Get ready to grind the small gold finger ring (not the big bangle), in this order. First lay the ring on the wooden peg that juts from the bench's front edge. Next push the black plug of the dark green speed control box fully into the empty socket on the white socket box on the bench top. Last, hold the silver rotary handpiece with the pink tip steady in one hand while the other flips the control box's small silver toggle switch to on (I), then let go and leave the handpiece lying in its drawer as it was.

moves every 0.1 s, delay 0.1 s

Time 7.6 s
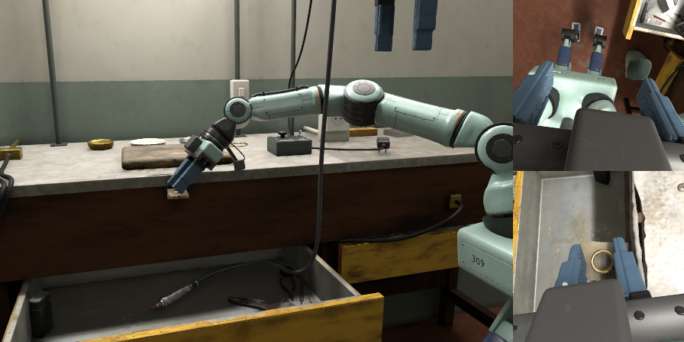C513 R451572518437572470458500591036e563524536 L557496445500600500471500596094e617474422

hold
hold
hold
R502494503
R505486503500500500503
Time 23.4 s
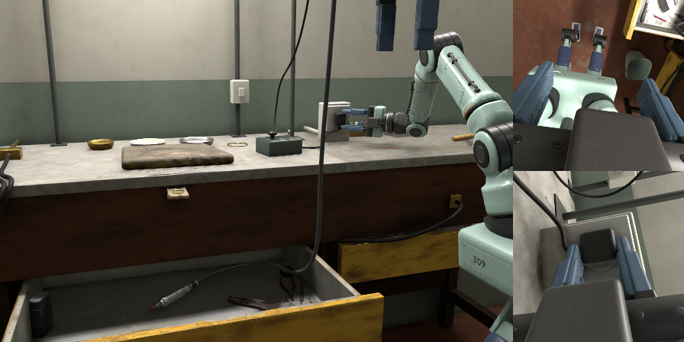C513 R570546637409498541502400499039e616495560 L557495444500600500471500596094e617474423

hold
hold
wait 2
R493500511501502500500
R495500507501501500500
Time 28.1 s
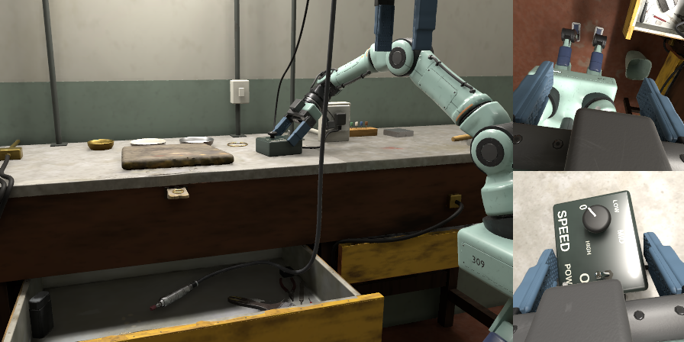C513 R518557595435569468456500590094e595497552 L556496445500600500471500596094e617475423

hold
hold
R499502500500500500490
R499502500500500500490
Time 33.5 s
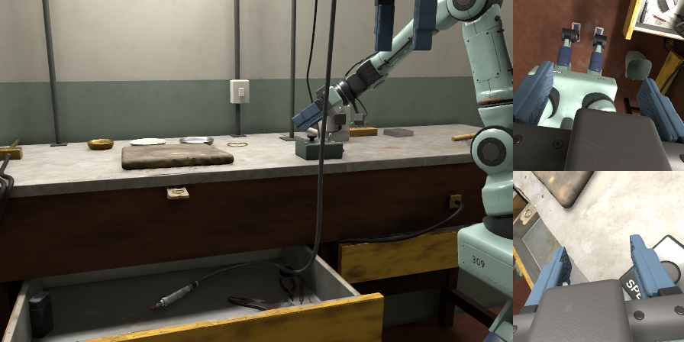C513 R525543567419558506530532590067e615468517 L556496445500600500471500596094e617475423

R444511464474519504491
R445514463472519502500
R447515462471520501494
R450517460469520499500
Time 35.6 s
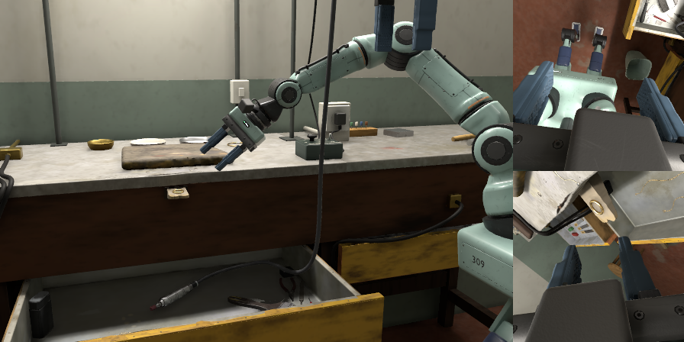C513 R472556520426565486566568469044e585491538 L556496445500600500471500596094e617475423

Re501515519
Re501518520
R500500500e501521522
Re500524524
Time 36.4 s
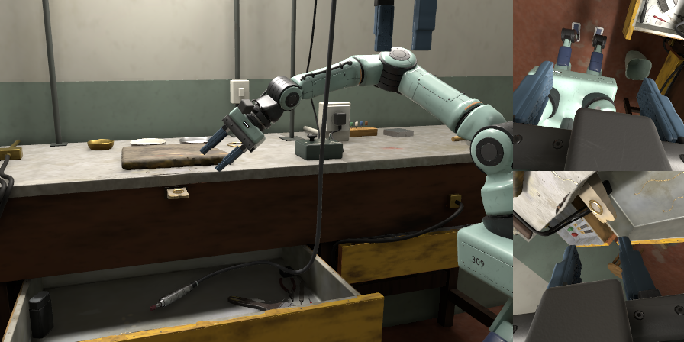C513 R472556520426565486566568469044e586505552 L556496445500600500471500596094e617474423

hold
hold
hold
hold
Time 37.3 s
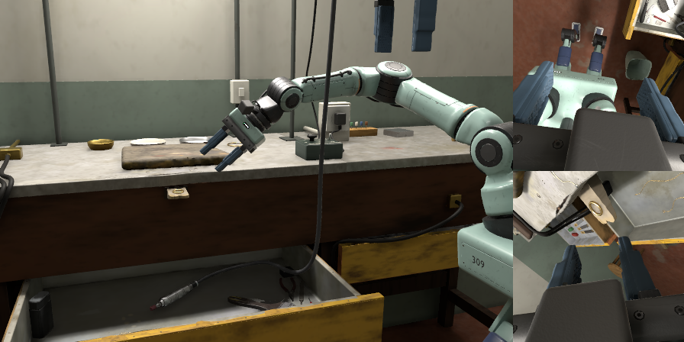C513 R472558520426565486566568468044e585513556 L556497445500600500471500596094e617475422

R501528501e504496475 L502531500e504532515
R500531501500500500500e502503475 L502535501500500500500e509530517
R499531500e501507478 L502535501e509528513
R499528501e500512482 L502532500501500499500e505528506
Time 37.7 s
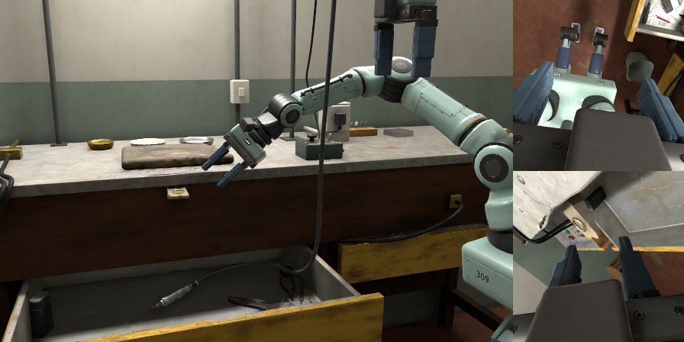C513 R473568520426565486566568469044e586511549 L557507445500600500471500596094e619484426

R499526500e500514484 L502529500e501528503
R499526500e500516485 L501529500e500528501
R499526500e500517486 L501529501500500499500e500528501
R499526500e499517486 L500530500e500527500
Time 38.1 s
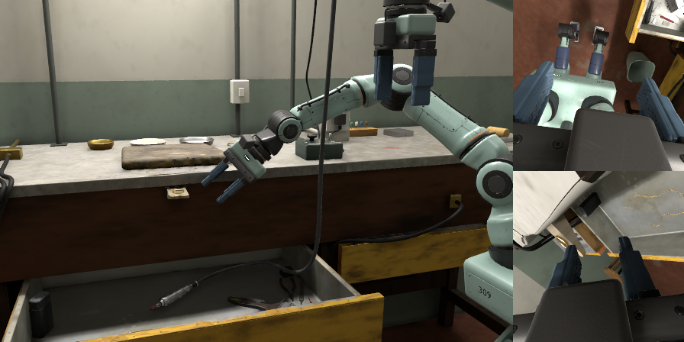C513 R472577520426565486566568469044e586515543 L558517445501600501471500596094e620493427

R499526500e499517486 L500528500500500499500e498528500
R499524500e500516485 L500527500e497529501
R500519500e501515486 L499522500500500499500e493531502
R500511500e501508487 L500514500e494523502
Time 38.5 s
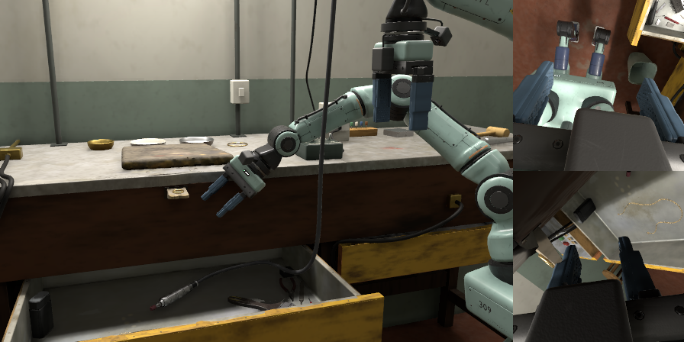C513 R472585520426565486566568469044e586521538 L558527445502600501471500596094e620503427

Re501502490
hold
hold
hold
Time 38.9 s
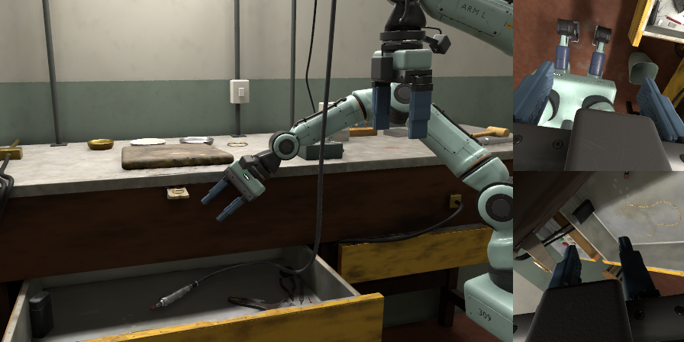C513 R472587520426565486566568469044e586523535 L558529445503600501471500596094e618509428

hold
hold
R493516499498500501497
R486532498497499502500
R480546496497499502500 L499501500
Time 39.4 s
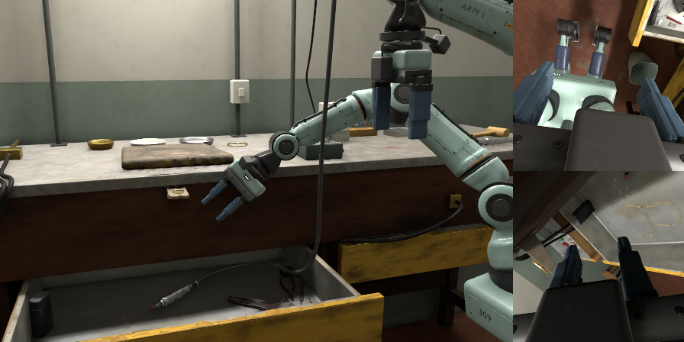C513 R472588520426565486566568468041e585524535 L558529445503600501471500596094e618508428

R478550495497499502496
R479550494497500502500
R480550494
R480550495498501502500
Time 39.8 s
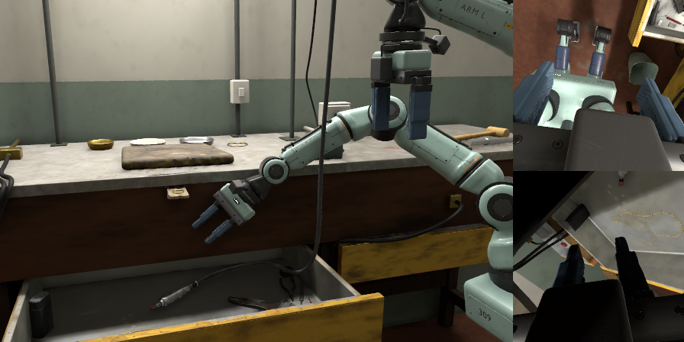C513 R465603519424563482565568466037e577535537 L557529445503600501471500596094e618509428

R480549495498502503500
R480550496499503503500
R481550499499503503497
R482550502500505503500
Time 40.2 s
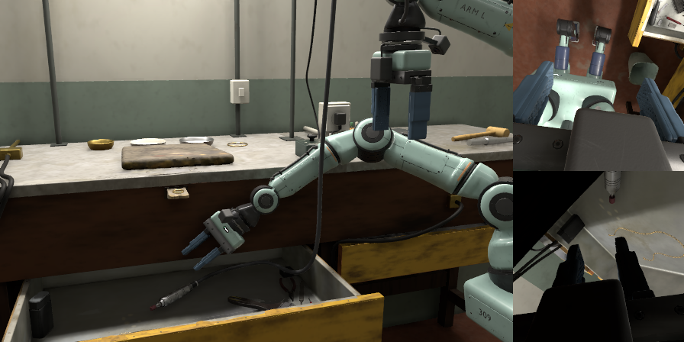C513 R458620518422561482562569464037e569548535 L557529445503600501471500596094e618509428

R484547505500506503500
R489534505
hold
R498506502500501501500
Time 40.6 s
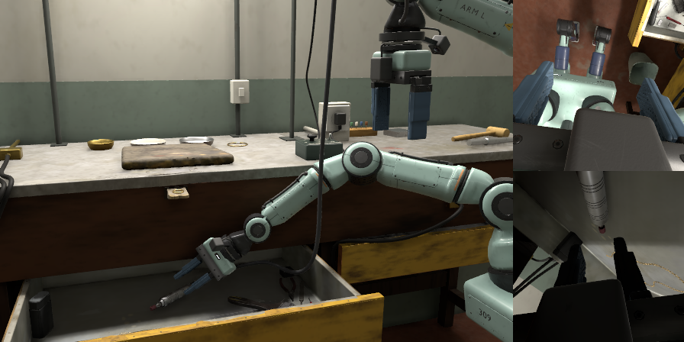C513 R453635518420558487558571460034e563562532 L557529445503600501471500596094e618509428

hold
hold
L500500500
hold
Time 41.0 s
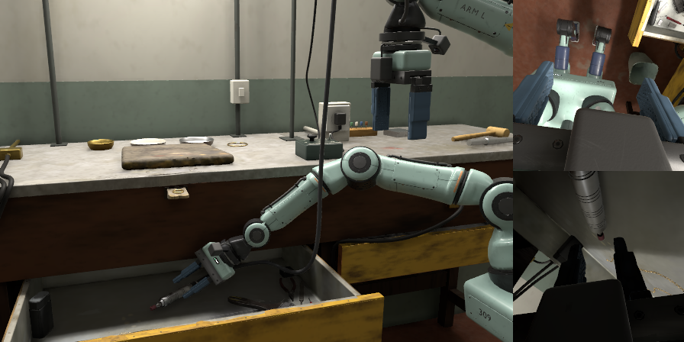C513 R452637519419558487557572460034e563563531 L557529445503600501471500596094e618509428

hold
R490507498499499499500
R482513496498499499495
R477517497
R480515500499500499500
R485510501
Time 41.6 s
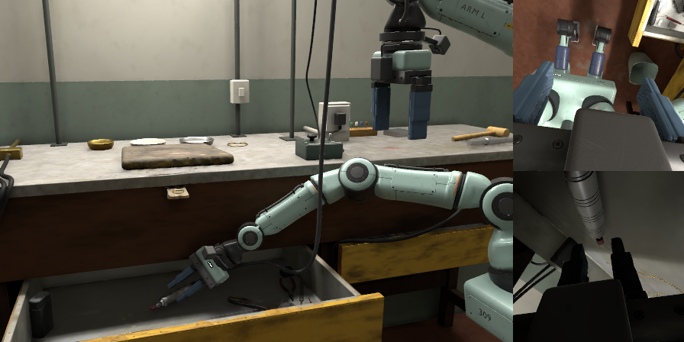C513 R448640518420558486558570459029e561572530 L557529445503600501471500596094e618509428

R490507501
R494504501
R496503502
hold
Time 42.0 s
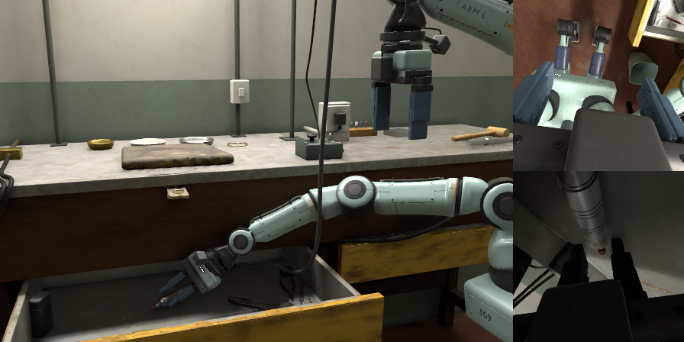C513 R443643518420558486559570459029e560581526 L558529445503600501471500596094e618509428

R499501501499499500489
hold
hold
R500502502499499499497
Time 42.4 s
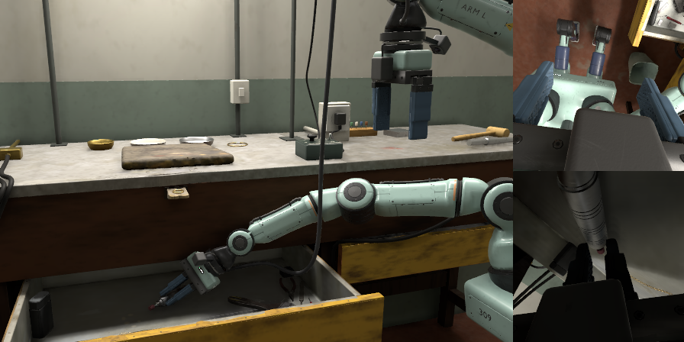C513 R443643518420558486558571459018e560582525 L558529445503600501471500596094e618509428

hold
hold
hold
hold
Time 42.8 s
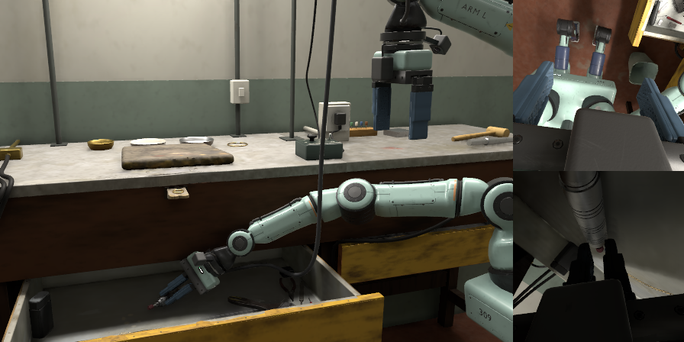C513 R443643518419557486557571459016e560583525 L558529445503600501471500596094e618509428

R504502500498498498500
R507502498497498497500
R510502497496498497500
R511502496496498497500
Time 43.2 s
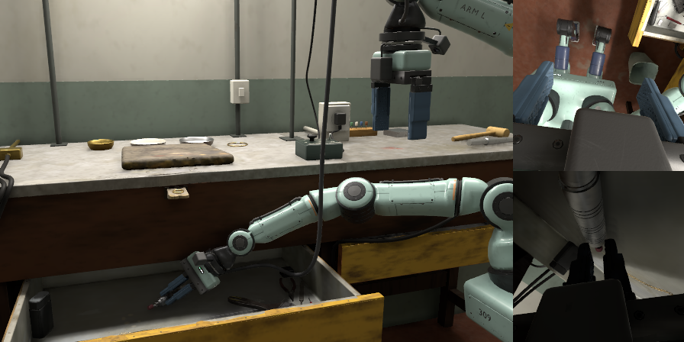C513 R443643518420558485558570459015e560582526 L557529445503600501471500596094e618509428

R507501496497498498503
R503500497499499499514
R501499498
hold
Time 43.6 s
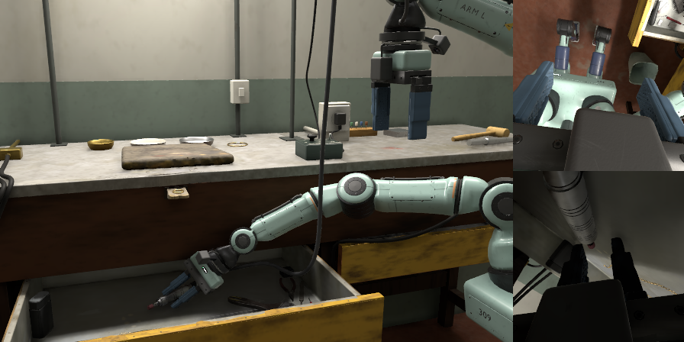C513 R445643517421559482560568458029e561580529 L558529445503600501471500596094e618509428

hold
R500499500
hold
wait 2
R497500507500504501500
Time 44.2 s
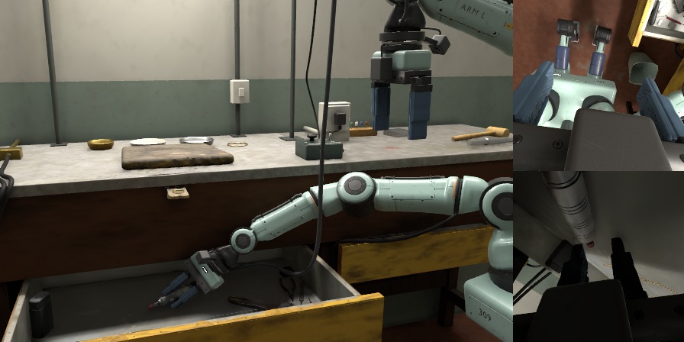C513 R446643516421559482560568458029e561579529 L558529445503600501471500596094e618509428

R494499512501507501500
R491499513
R491500511501504501500
R493502511
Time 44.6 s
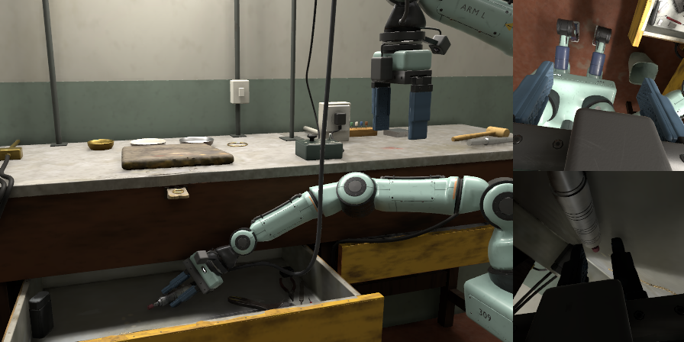C513 R444643518420559487558569455029e560579526 L558529445503600501471500596094e618509428

R495504510
R497505509
R498505509
hold
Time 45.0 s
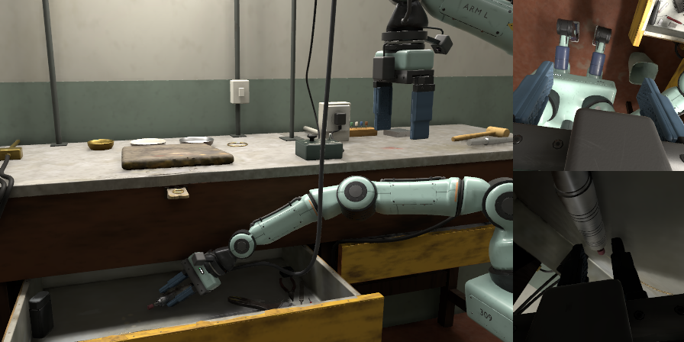C513 R443643519418557491554571455029e559581524 L558529445503600501471500596094e618509428

hold
R500502502499499499500
R501499498500499500500
R501498497
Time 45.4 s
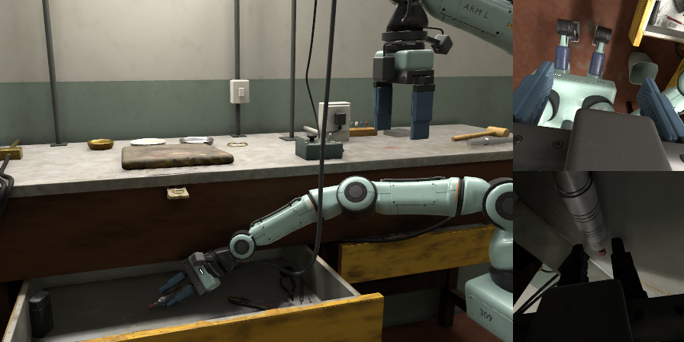C513 R443643519418557492554571454029e559580523 L558529445503600501471500596094e618509428

R502498496499499499500
hold
R502500498499499499500
hold
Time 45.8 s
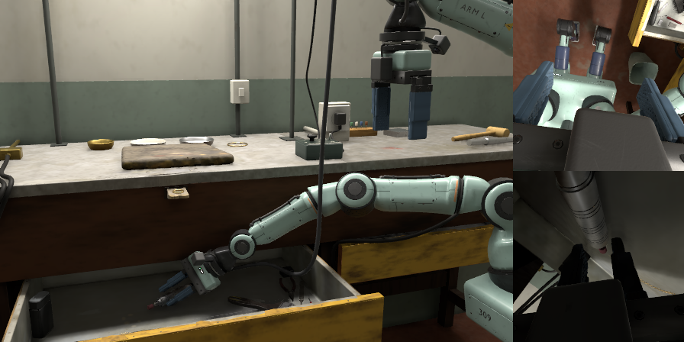C513 R443642519418556492553571454029e559578523 L558529445503600501471500596094e618509428

hold
hold
R500501500
hold
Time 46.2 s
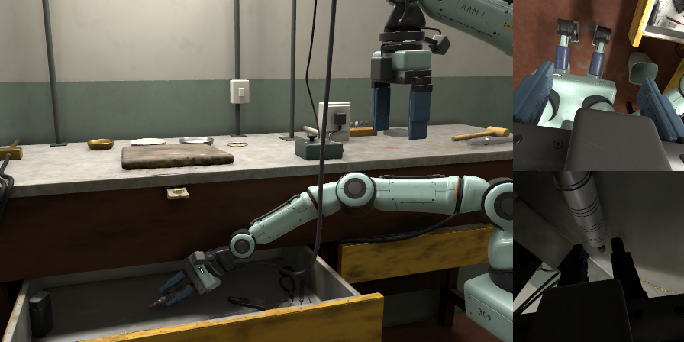C513 R443642518418557491554571454029e559578524 L558529445503600501471500596094e618509428

hold
Re501503503
hold
Re503506507
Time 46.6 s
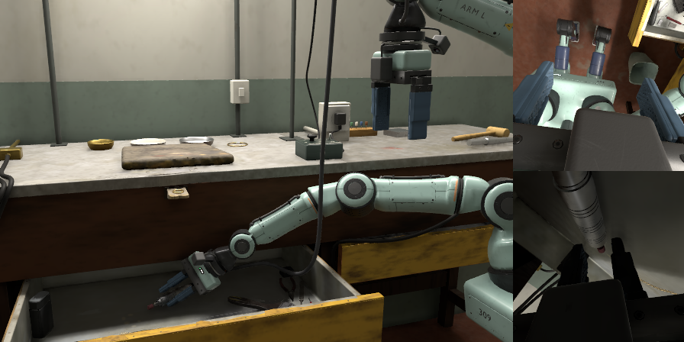C513 R443642518418557491554571455029e559578524 L558529445503600501471500596094e618509428

hold
Re504507508
hold
Re504509508
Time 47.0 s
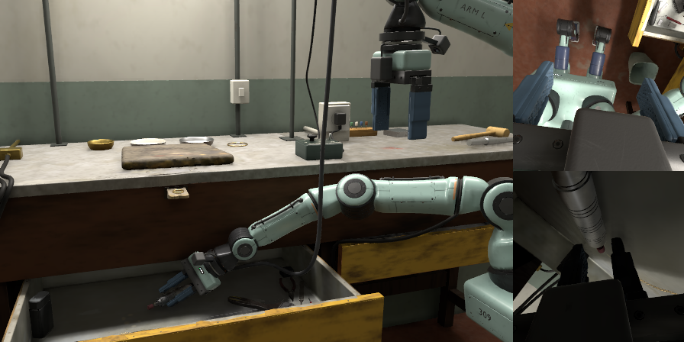C513 R443643518418557491554571454029e560580526 L557529445503600501471500596094e618508428

R500500500e504510508
Re503510507
hold
hold
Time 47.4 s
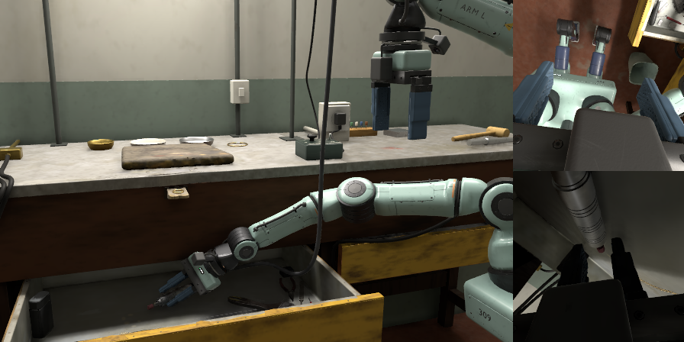C513 R443643518418557491554570454029e561583528 L557529445503600501471500596094e618509428

hold
hold
R494499498502501499500
R490500497504501499500
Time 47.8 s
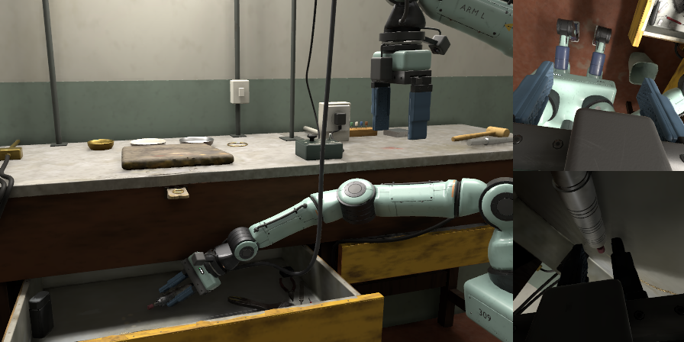C513 R443643518418557491554571454029e561584529 L558529445503600501471500596094e618509428

R490500497
R494502500502500499500
R497503501
R499504501
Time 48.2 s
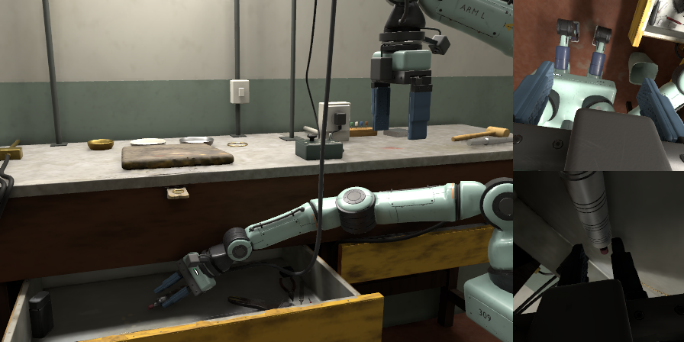C513 R440643518419558493555571456029e560587523 L557529445503600501471500596094e618509428

hold
hold
hold
hold
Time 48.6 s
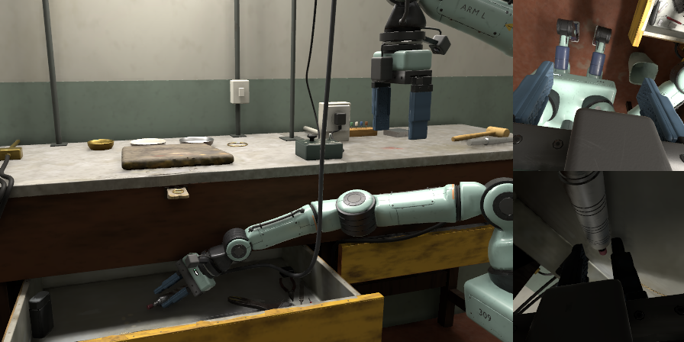C513 R440643518419558493555571456029e560589522 L558529445503600501471500596094e618509428

hold
hold
hold
hold
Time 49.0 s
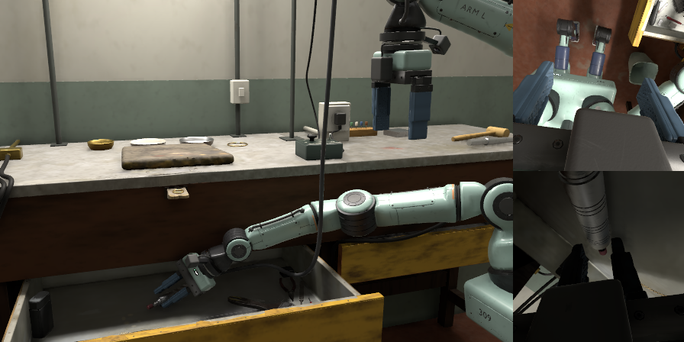C513 R440643518419558493555571456029e560589522 L558529445503600501471500596094e618509428

R500504500
R500505500500500500497
hold
R499505500500500500497
hold
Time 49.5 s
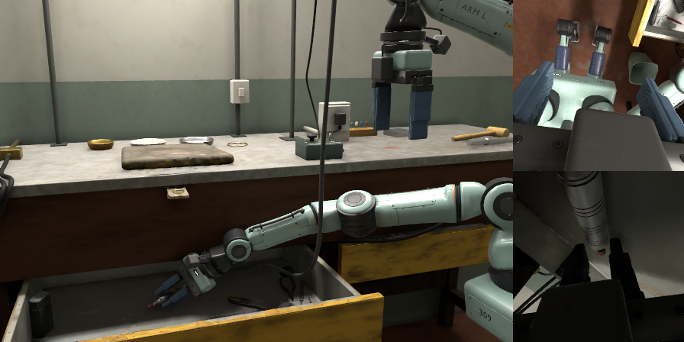C513 R440644518419558493555571456023e560589522 L558529445503600501471500596094e618509428

R499503500500500500497
hold
hold
hold
L498504524509497504492
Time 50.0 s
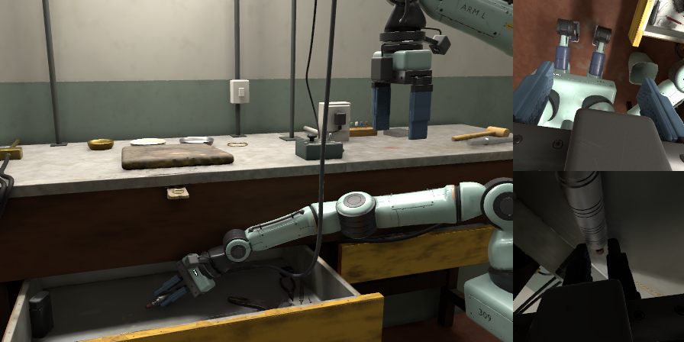C513 R440644518419558493555572457021e560590521 L558529445503600501471500596094e618509428

L495509549517493507484
L495512568523490509500
L494513574525489509492
L494513575526488508500
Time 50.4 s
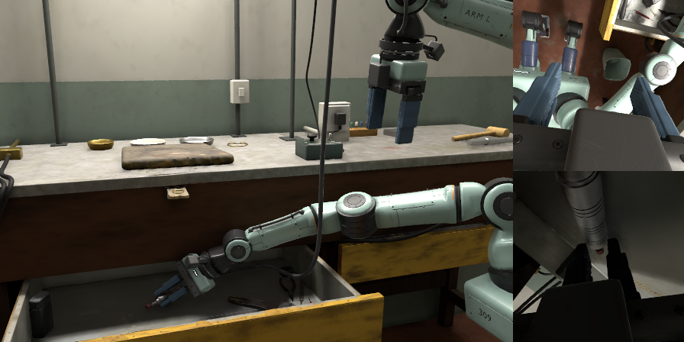C513 R440644518419558493554572457021e560590521 L557532460495598518464481592070e623506427

L494514575526487506492
L495514575526487505500
L495514574526487503491
L495514573526486502500
